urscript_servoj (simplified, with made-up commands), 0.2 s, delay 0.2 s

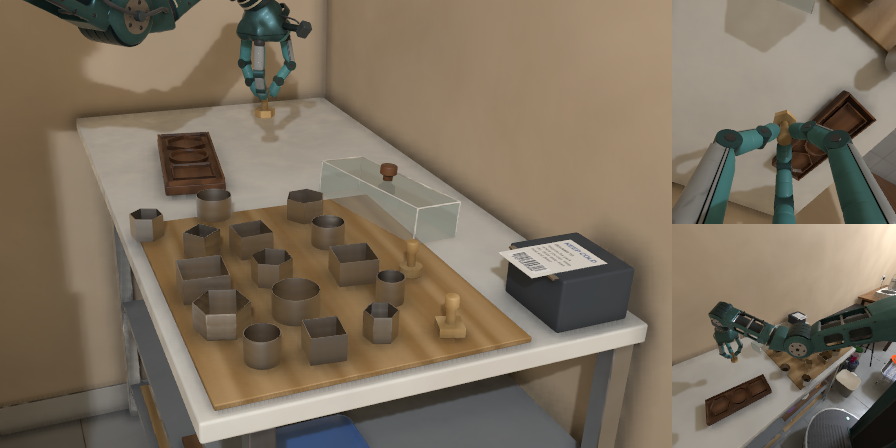R joints 8 54 56 -23 -77 -146, 681 -123 154, 0 0 -100, -73 69 0, 13, tips 0 -15 152, 13 8 152, -13 7 152. Torso joints 667. Camera -629 -809 541, 85 35 -40, 39 -92 2
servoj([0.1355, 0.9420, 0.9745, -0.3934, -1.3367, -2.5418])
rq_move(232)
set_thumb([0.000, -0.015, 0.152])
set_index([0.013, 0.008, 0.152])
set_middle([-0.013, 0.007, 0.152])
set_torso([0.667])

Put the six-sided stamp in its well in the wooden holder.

servoj([0.0123, 0.8968, 1.0706, -0.2947, -1.3349, -2.6980])
rq_move(255)
set_thumb([0.000, -0.009, 0.149])
set_index([0.006, 0.003, 0.148])
set_middle([-0.006, 0.001, 0.148])
